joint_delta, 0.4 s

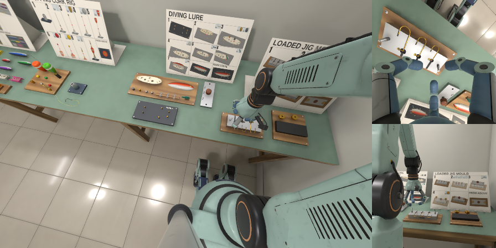R joints -5 2 131 -2 36 -85, 314 29 92, -1 0 -100, -3 100 0, 48, tips 0 -32 133, 27 16 133, -28 16 133. Torso joints 160. Base. Camera 35 222 624, 35 8 -93, 21 -98 0

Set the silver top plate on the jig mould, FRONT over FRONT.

R500500499500502500529t500479512i519511512m481511512 B500500500
